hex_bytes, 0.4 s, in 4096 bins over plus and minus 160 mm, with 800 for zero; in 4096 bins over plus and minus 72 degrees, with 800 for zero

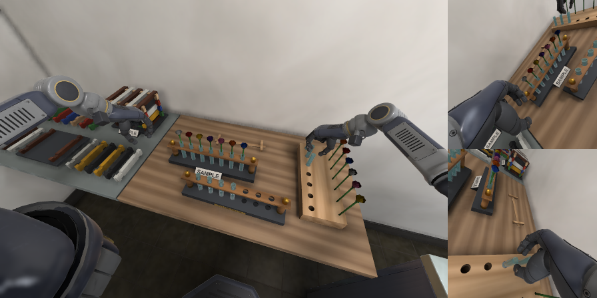R 359 500 461, 0 100 0, -70 0 72, 26, tips 15 27 124, 24 68 125, 7 68 125, -10 40 66, -21 39 59. L -280 404 432, 0 100 0, -66 0 -76, 32, tips 14 -23 124, 24 -70 125, 6 -70 125, -10 -40 66, -22 -39 59. Base. Camera 632, 0 73 68, 100 0 0

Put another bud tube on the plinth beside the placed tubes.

7FD7F490F800800800CC68018278018007CC8008007C4800800800800800800800800800800800800800AB4800800800800800800800800800800800800800800800800800800
